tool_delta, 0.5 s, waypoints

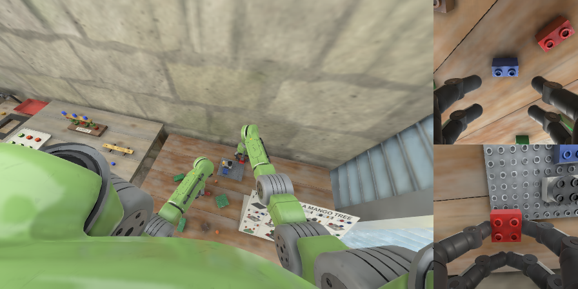R 168 820 418, 2 100 -3, -94 3 33, 25, tips 18 -20 146, 18 21 146, -18 5 141, -18 -5 141. L -134 845 220, -29 94 -17, 51 0 -86, 54, tips 19 35 147, 18 -34 146, -18 -35 146, -18 34 146. Base. Camera 895, 0 85 53, 100 0 0

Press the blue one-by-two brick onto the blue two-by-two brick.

R498510537500498494485t500528486i500461480m500479487r500522487 L501501500500500500501t500500500i500500500m500500500r500500500 B500500500
